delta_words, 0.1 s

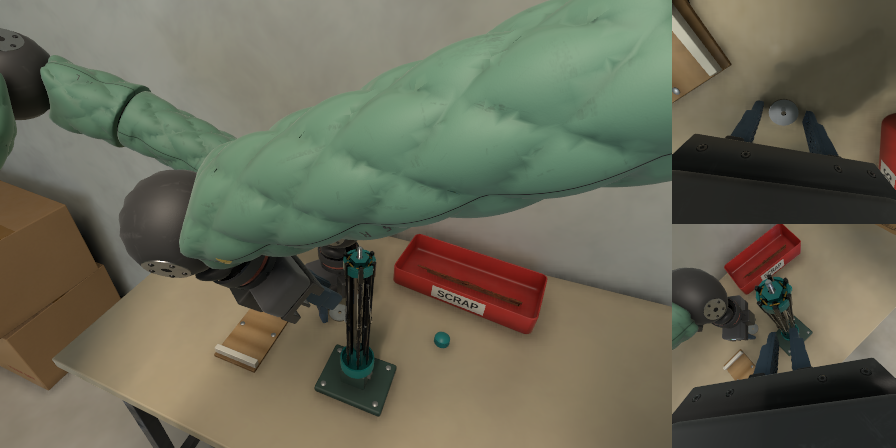R -19 350 329, 54 77 34, 53 0 -85, 16. L -2 570 494, 0 100 0, 90 0 43, 56. Camera 1322, -1 60 80, 100 2 0

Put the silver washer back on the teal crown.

R right 0 tipaway 0 L right 0 close 22
